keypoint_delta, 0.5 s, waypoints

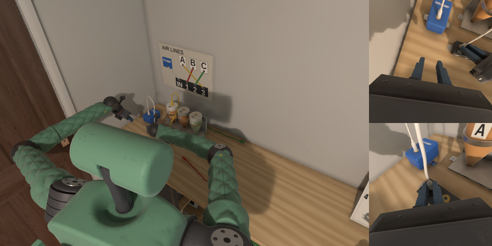R -262 1045 1315, -15 54 83, 98 0 18, 12. L -421 967 1315, 29 86 41, 82 0 -57, 30. Base. Camera 1094, -4 61 79, 100 6 0

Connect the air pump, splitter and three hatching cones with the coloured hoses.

R499499502490503496512503500 L500501501 B500500500
